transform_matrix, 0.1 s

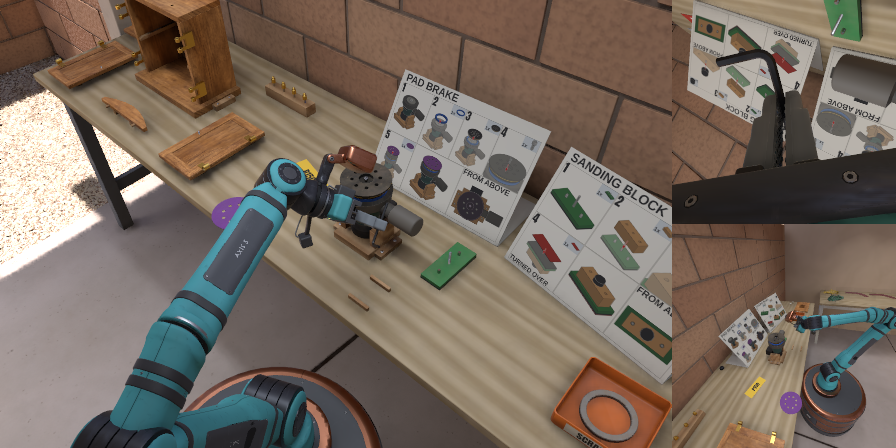R 373 -90 222, 51 -67 -53, 34 73 -60, 5. Base. Camera -327 -559 1084, 54 45 -71, 60 -80 -5
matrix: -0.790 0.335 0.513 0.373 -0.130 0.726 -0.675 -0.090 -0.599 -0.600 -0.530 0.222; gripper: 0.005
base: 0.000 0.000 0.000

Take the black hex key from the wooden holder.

matrix: -0.788 0.053 0.614 0.396 -0.492 0.547 -0.678 -0.070 -0.371 -0.836 -0.405 0.229; gripper: 0.000
